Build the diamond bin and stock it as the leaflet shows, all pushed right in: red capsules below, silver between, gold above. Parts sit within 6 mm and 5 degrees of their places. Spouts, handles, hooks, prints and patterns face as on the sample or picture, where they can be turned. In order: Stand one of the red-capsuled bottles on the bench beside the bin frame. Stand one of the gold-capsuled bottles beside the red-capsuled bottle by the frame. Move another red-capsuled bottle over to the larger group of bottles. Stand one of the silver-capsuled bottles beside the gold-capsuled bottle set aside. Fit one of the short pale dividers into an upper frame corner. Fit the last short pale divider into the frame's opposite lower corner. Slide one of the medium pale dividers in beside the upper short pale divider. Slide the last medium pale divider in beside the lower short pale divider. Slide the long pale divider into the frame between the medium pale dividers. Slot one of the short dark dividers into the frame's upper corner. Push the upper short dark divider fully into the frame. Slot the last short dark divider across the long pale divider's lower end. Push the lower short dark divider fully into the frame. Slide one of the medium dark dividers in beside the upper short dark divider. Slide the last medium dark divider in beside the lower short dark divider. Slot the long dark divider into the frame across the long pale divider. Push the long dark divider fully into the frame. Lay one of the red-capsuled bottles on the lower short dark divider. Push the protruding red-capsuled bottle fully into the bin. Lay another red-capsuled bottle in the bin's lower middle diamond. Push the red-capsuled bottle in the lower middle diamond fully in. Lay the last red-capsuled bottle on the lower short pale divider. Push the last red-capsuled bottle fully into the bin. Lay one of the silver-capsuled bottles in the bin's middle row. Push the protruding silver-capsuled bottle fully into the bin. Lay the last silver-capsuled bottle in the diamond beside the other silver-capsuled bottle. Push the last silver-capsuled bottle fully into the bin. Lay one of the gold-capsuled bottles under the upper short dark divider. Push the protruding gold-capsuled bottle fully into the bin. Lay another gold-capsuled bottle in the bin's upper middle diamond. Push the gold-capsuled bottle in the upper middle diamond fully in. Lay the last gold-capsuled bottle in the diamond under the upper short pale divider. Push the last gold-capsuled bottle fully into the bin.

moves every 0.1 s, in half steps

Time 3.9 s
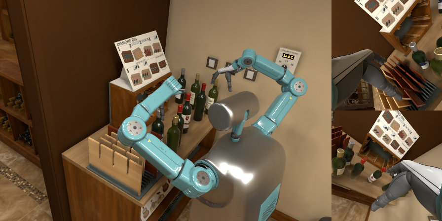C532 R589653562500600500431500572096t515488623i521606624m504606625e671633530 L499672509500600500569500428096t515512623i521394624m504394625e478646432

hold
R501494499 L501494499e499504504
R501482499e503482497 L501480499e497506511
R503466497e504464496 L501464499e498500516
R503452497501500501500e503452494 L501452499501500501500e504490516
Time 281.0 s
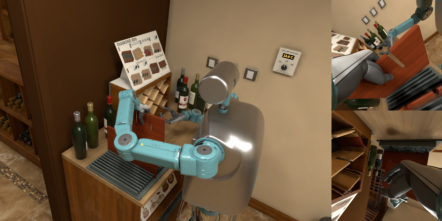C532 R513711574420439503452560436027t515526624i521568625m504568625e619726541 L487697526508600500449505414003t515462624i520444626m505443625e474668438

R506520432507472527500e472518469 L520460509520498483500
R506526435507472527500e472514480 L514456506520498483500
R506530441505472526500e469512488 L518452504519498485500
R505534442505472526500 L524450502519500485500
R502534445508474526500 L527452499517500486500
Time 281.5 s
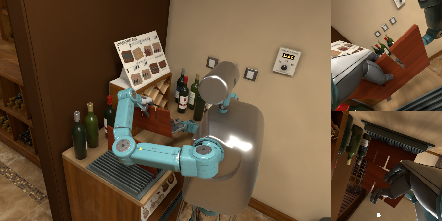C532 R516718556440422482455552427027t515526624i521568625m504568625e611730535 L493685528522596518453527416003t515462624i520443626m505443625e473671435

R499530448507476524500e470506512 L525456497516500487500e496502487
R493510456504482518500e484500521 L521466499511500489500
R492492466504488510500 L516476499507500493500
R493488482501494504500 L510486499504500496500
R497494494501498501500
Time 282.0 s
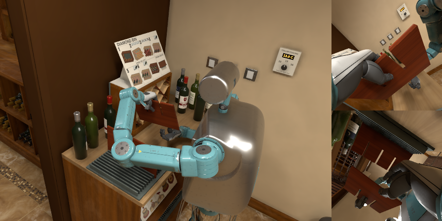C532 R515719546455415471459548423027t515526624i521568625m504568625e606731538 L498677528530591527455539419003t515462624i520443626m505443625e473672432

R499500499
hold
hold
R489492489494498503500
R478482477489496508500e483504494
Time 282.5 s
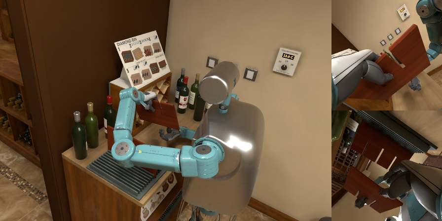C532 R514718544457414473459545421027t515526624i521568625m504568625e605731537 L498677528530591527455539419003t515462624i520443626m505443625e473672432

R472474471487496510500e484504498
R471470470486496508500e489502506
R475460474e497498508
R480452480497500503500e500498506
R483448483499500501500
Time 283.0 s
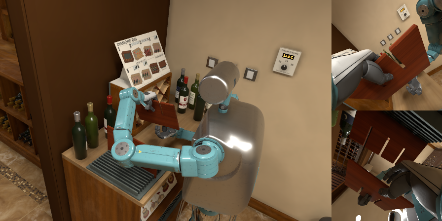C532 R507707537463410479458536417027t515526624i521568625m504568625e602731538 L498677528530591527455539419003t515462624i520443626m505443625e473672432

R485446484
R485446484
R485448484
R486452486
R489460489
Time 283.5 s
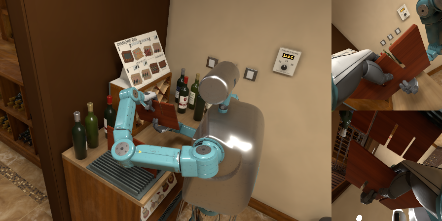C532 R503693533463410479458536417027t515526624i521568625m504568625e601731539 L498677528530591527455539419003t515462624i520443626m505443625e473672432

R494476494
Lt502482493i500514494m500507497
R500500500
hold
Rt500503500i500498500m500497500
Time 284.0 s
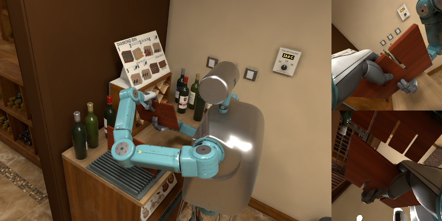C532 R503691533463410479458536417027t515526624i521568625m504567625e601731539 L498677528530591527455539419003t515462624i521444625m504443625e473672432

Rt500505500i500495500m500495500
hold
Rt500504500i500495500m500495500
Rt500504500i500495500m500495500
Rt500504500i500495500m500495500
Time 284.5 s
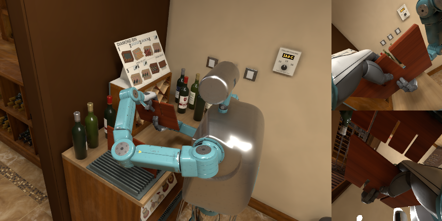C532 R503692533463410479458536417013t515532624i521561625m504560625e600731539 L498677528530591527455539419003t515462624i521444625m504443625e473672432

Rt500504500i500495500m500495500
Rt500504500i500495500m500495500
Rt500504500i500495500m500500499
Rt500499500
Rt501507498i500496498m500497499
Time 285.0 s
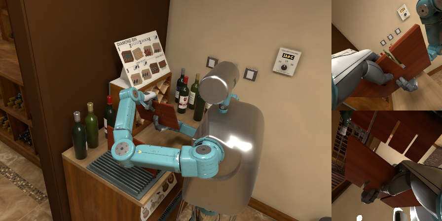C532 R503692533463410479458536417008t515535625i521556626m504558625e601731539 L498677528530591528455539419003t515462624i521444625m504443625e473672432

Rt502514495i499491496m501493498
Rt502520492i499488494m501492497
hold
Rm500493497
Rt502518493
hold
L500500500t502486495i499510496m500506497
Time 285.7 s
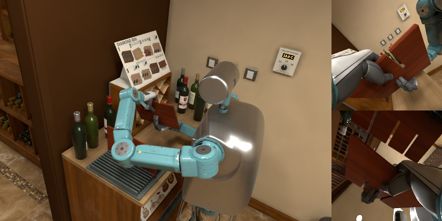C532 R503692533463410479458536417004t515537624i521555625m504556625e601731539 L498677528530591527455539419003t515462624i521444625m504443625e473672432

Lt500495499i500504499m500502499
Lt500501500i500499500m500499500
Lt500501500i500499500m500498500
Lt500502500i500498500m500498500
Lt500502500i500498500m500498500
Lt500505500i500494500m500495500
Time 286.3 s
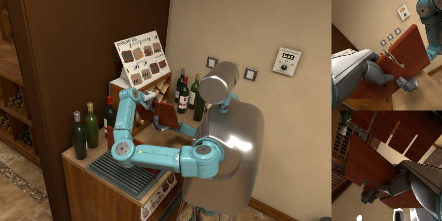C532 R503692533463410479458536417004t515537624i521555625m504556625e601731539 L498677528530591527455539419009t515465625i521441626m504441626e473672432

Lt500510500i500490500m500490500
hold
Lt500507500
hold
hold
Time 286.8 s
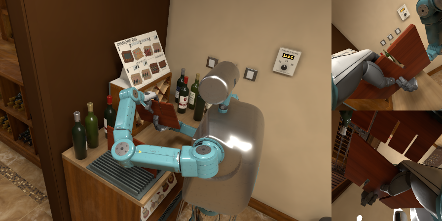C532 R503692533463410479458536417004t515537624i521555625m504556625e601731539 L498677528530591527455539419029t515475625i521431626m504431626e473672432

hold
hold
hold
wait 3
Ri500488496m501492497 L499496499
L494482494
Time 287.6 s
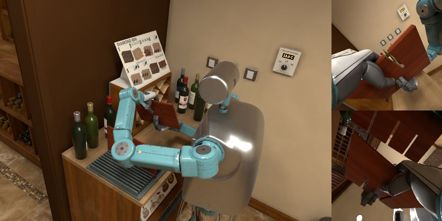C532 R503692533463410479458536417004t515537624i521555625m504556625e601731539 L498677528530591527455539419029t515476625i521431626m504431626e473672432

L489462489
L483444486
L479432481
L479428479
L479426479
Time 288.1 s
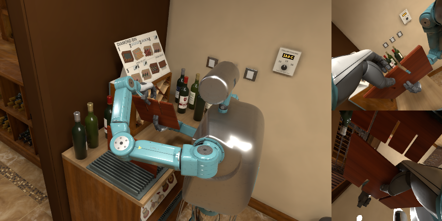C532 R503692533463410479458536417004t516537624i522555625m505556625e601731539 L493660523530591528455539419029t515476625i521431626m504431626e471664432

L482426479
R500500500 L486428480e499450496
R506510503499504496500 L490438481
R511518506496508490500 L495456486
R513514504492516483500 L500476492
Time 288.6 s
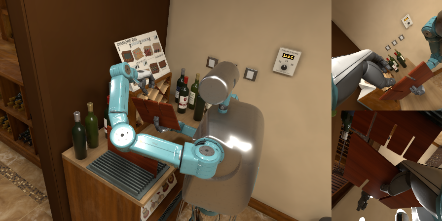C532 R504694534457411483456537418004t516537624i522555625m505556625e604731538 L490644519530591527455539419029t515476625i521431626m504431626e471653431

R511502503490522479500i498489495m500492495
R510498504488524476500
R511502509486522474500
R513506513488522473500
R514512517489522472500
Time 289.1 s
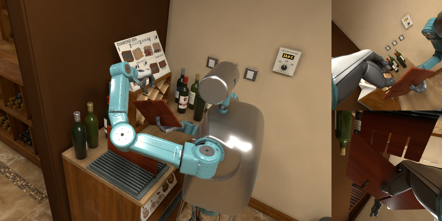C532 R506696537435424504449540424004t516537624i521555625m505555624e618728532 L490644518530591527455539419029t515476625i521431626m504431626e471652431

R515518521488522473500
R517524526488522473500
R518530533488520470500
R519536540488520470500
R523544547488520470500
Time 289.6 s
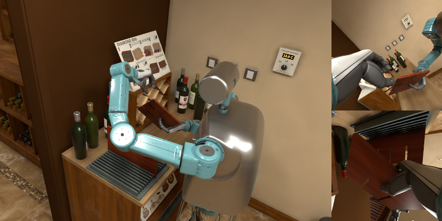C532 R510705547420446526446546430004t516537624i521555625m505555624e632720537 L490644519530591527455539419029t515476625i521431626m504431626e471652431

R525550551489518469500
R523554555489518469500
R523552558490518470500
R523548558492518469500
R522544560492520469500
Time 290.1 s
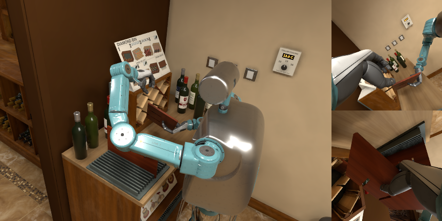C532 R517720563414474543450556434004t516537624i521555625m505555624e639702561 L490644519530591528455539419029t515476625i521431626m504431626e471652431

R520540561495522469500
R519536560499520467500t500517494m500492497
R518530558499520467500
R512526555500520469500
R497516548502514479500
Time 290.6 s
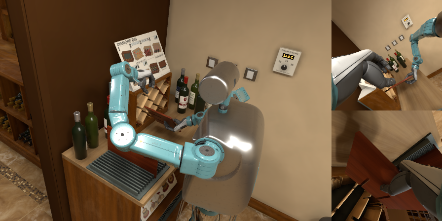C532 R521730579419499559456569442004t516537624i521555625m505555625e629679586 L490644519530591527455539419029t515476625i521431626m504431626e471652431

R484508541502508487500
R487502524
R496500507501502499500
hold
hold
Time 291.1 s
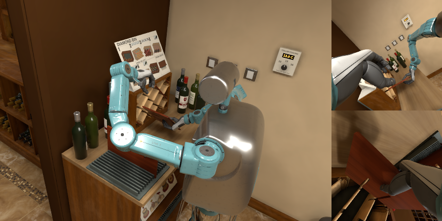C532 R519731583421501561457571443004t516537624i521555625m505555625e624677589 L490644519530591527455539419029t515476625i521431626m504431626e471652431

R499498499500500500500
hold
hold
R500500500
R499500501
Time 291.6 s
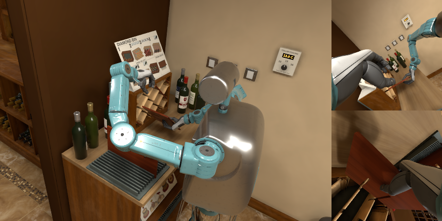C532 R519731583421502561457571443004t516537624i521555625m505555625e624677589 L490644519530591527455539419029t515476625i521431626m504431626e471652431

R493502507504496504500
R487504513507490507500
R484506518508488506500
R484506515508490506500
R490504510
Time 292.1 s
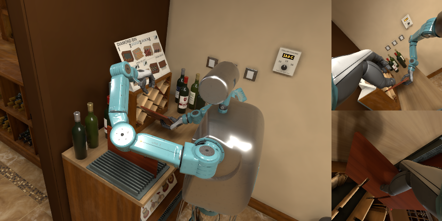C532 R515732586417494555458572444004t516537624i521555625m505555625e625681587 L490644519530591527455539419029t515476625i521431626m504431626e471652431

R497500503501498501500
Rm500491495
hold
hold
R499500501501500501500
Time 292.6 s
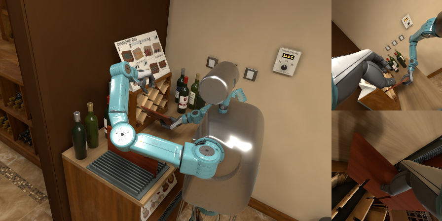C532 R515732586416494554459572444004t516536624i521555625m505555625e625681587 L490644519530591527455539419029t515476625i521431626m504431626e471652431

R496498501503500500500
R493498504503500500500
R491500506
R491500506
R491500506
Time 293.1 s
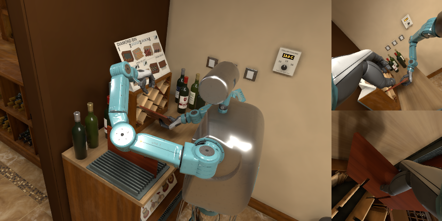C532 R513732588416493554458573445004t516536624i521555625m505555625e624682587 L490644519530591527455539419029t515476625i521431626m504431626e471652431

R490498507
R490498507
R491500506
R493502507
R496506507t500518493i499490496
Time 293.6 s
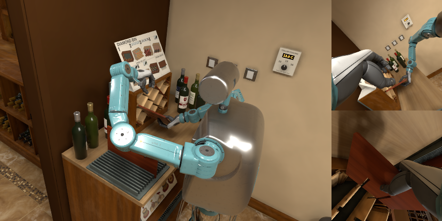C532 R511732590416493554458573445004t516536624i521555625m505555625e622683588 L490644519530591527455539419029t515476625i521431626m504431626e471652431

R494502506
R491496503499502499500
R489494503497504497500
R490494501497504497500
R490494501497504497500
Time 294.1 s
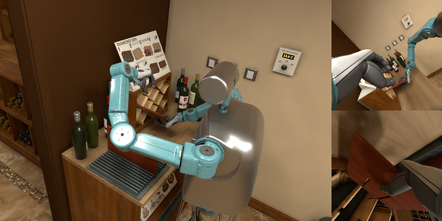C532 R508732590418495557458573445004t516537624i521555625m505555625e620683589 L490644519530591527455539419029t515476625i521431626m504431626e471652431

R489492500497504497500
R489494500
R493498501500502497500
hold
R500498500500500500500
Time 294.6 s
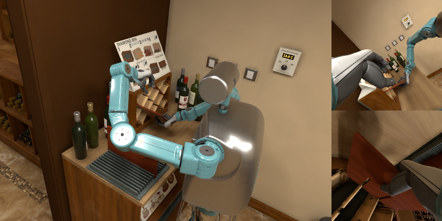C532 R507731591419498558459573445004t516537624i520555625m505555625e617682590 L490644519530591527455539419029t515476625i521431626m504431626e471652431

hold
hold
hold
R483500511499502499500
R464500524
R452498531
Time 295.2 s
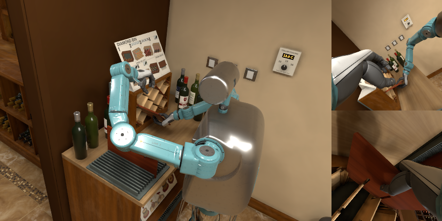C532 R502731594419499559459573445004t516537624i520555625m505555625e615684591 L490644519530591527455539419029t515476625i521431626m504431626e471652431

R447498535499500499500
R444498538
R443498536
R443500536
R442500537
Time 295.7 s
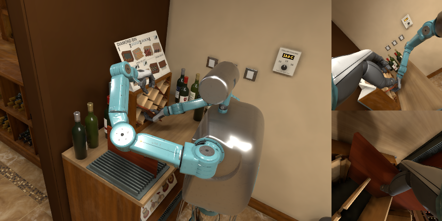C532 R486731604419499559459573445004t515536624i520555625m504555625e602688592 L490644519530591527455539419029t515476625i521431626m504431626e471652431

R442498537
R443498536
R446500536
R452500533
R462500524t499518493
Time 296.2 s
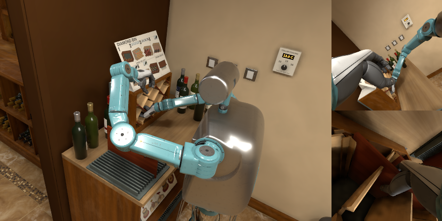C532 R472731613419499559459573445004t515536624i520555625m504555625e587688593 L490644519530591527455539419029t515476625i521431626m504431626e471652431

R476500515
R489498508
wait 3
Rt499509497i500495498m500495497
Rt501500500i500499500m500499500
Rt500499500i500501500m500501500
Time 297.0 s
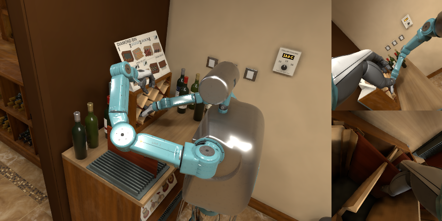C532 R470731615419500559459573445006t515535624i521556625m504556625e584687593 L490644518530591527455539419029t515476625i521431626m504431626e471652431

Rt500499500i500502500m500502500
Rt500498500i500502500m500502500
Rt500497500i500503500m500503500
Rt500496500i500505500m500506500
hold
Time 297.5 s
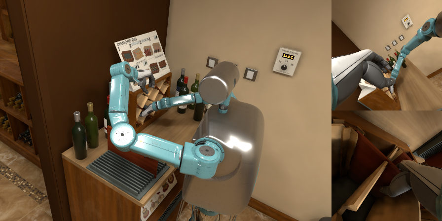C532 R469731615419499559459573445015t515532624i521561625m504561625e584687593 L490644519530591527455539419029t515476625i521431626m504431626e471652431

hold
hold
hold
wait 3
R509502494
R521502485
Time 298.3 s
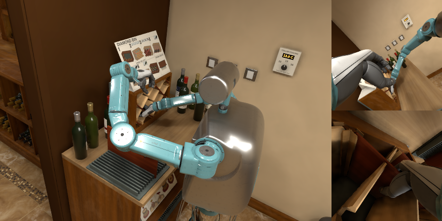C532 R471731614419499559459573445018t515531624i521563625m504563625e584687593 L490644519530591527455539419029t515476625i521431626m504431626e471652431

R537500475
R551500467
R558500463
R560498461
R553498465
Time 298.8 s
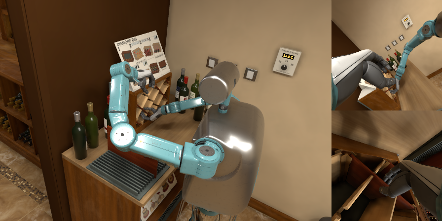C532 R485731605419500559459573445018t515531624i521563625m504563625e598688593 L490644519530591527455539419029t515476625i521431626m504431626e471652431

R541500474
R526500483
R511500492
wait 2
R499500501
hold
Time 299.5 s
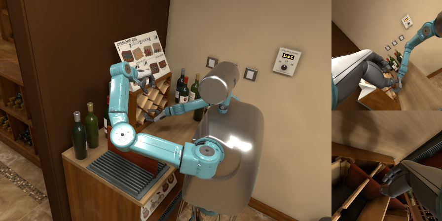C532 R490731602419499559459573445018t515531624i521563625m504563625e604687592 L490644519530591527455539419029t515476625i521431626m504431626e471652431

hold
hold
L494522500499500504500t500494500i500506500m500506500
L486546500496500507500t500493499i500505499m500502499
L476570498496500510500t500497500i500503500m500502500
R500500500 L472588497493502513500t500498499i500503499m500501499
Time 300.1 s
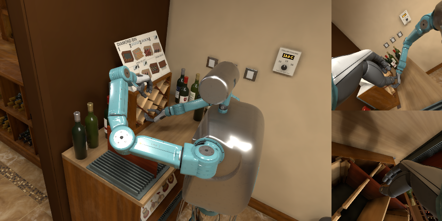C532 R490731602419499559459573445018t515531624i521563625m504563625e604687592 L487653518526593526454535419020t515470624i521436625m504434625e471656430

L467598498491504514500t501492498i499507498m500504499
L466598500490506515500t500500499i500501500m500501500e500528497
L465598501487508518500t500494499i500504499m500501500e503522500
L463596500486508522500t499503501i500497501m500500501e503516506
L463596497487504527500t500498500i500501500m500501500
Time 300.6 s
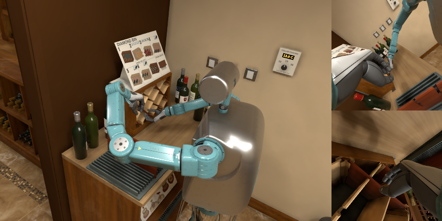C532 R490731602419499559459573445018t515531624i521563625m504563625e604687592 L477680518512598514445518419013t515466623i521440624m504436625e471664430

L463596494490498530500t500504501i500497501
L468594493493494530500
L473588493495494527500
L484574496497496517500
L494556497
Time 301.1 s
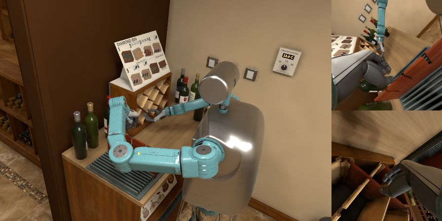C532 R490731602419499559459573445018t515531624i521563625m504563625e604687592 L469704516488599508445500416018t515470624i521437625m504437625e471672426

L499530499
hold
hold
hold
hold
L499514501501500501500
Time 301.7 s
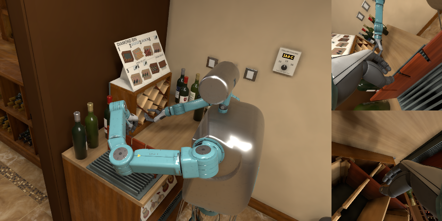C532 R490731602419499559459573445018t515531624i521563625m504563625e604687592 L468708516488599508445500416018t515470624i521437625m504437625e472674425

L497530500e502510493
L499538499
L500538500
L500536500
L500532500503500500500
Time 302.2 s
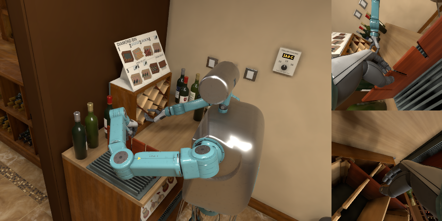C532 R490731602419499559459573445018t515531624i521563625m504563625e604687592 L468718515487599508445500416018t515470624i521437625m504437625e472678424

L500536500
L500540500
L500544500
L500544500
L500544500
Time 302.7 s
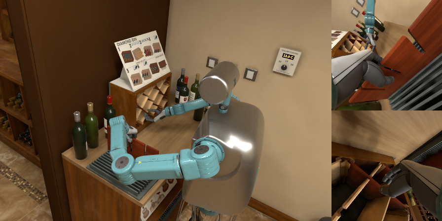C532 R490731602419499559459573445018t515531624i521563625m504563625e604687592 L468729515487599509445501416018t515470624i521437625m504437625e474684424

L500540500
L500524500
hold
hold
hold
L500500500t500496500i500505500m500504500
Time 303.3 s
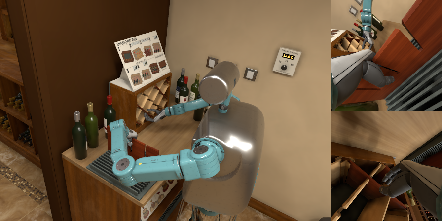C532 R490731602419499559459573445018t515531624i521563625m504563625e604687592 L468733515487599509445501416018t515470624i521437625m504437625e475687424

hold
Lt500496500i500505500m500504500
Lt500496500i500506500m500504500
Li500505500m500504500
Lt500497500i500506499m500504500
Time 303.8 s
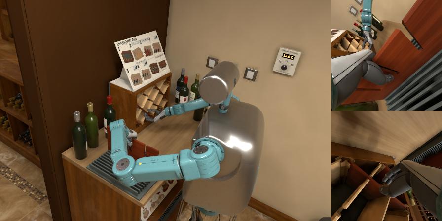C532 R490731602419499559459573445018t515531624i521563625m504563625e604687592 L468733515487599509445501416007t515465624i521444626m504443625e475687424

Lt500501500i500500499m500505500
Lm500505500
Lt500494498i500505498m500500499
Lt501485495i499510497m500501498
Lt502478493i499513496m500503497
